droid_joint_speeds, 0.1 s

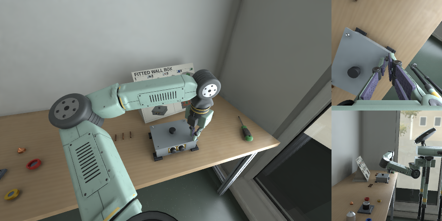R joints -29 108 70 123 69 94 -39, 537 -236 98, 8 -6 -99, -86 -51 -4, 8. Torso joints 597. Base. Head -16 37. Camera 239 -23 490, 77 -21 -61, -27 -96 0

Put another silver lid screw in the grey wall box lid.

[0.00, -0.02, 0.04, 0.03, 0.04, -0.03, -0.01, 1.00, 0.000, 0.000, 0.000, 0.00, 0.00, 0.00]
